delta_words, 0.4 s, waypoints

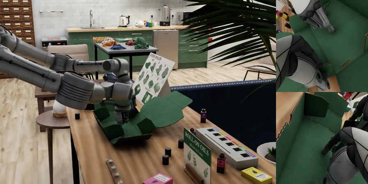R -86 555 1419, 1 100 1, -6 -1 100, 47, tips 12 6 130, 17 91 132, 7 47 80, -11 44 71. L -52 522 1585, 12 97 21, -31 -16 94, 0, tips 18 -42 123, 20 -55 122, 7 -50 73, -11 -45 62. Base. Camera 571, 0 26 97, 100 1 0

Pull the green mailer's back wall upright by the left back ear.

R left 1 down 18 near 3 tipnear 1 cw 1 close 15t501503499i499499500m500500501r500500499 L left 30 down 15 near 10 tipright 1 open 1t503476488i504518488m500500498r500498498 B500500499
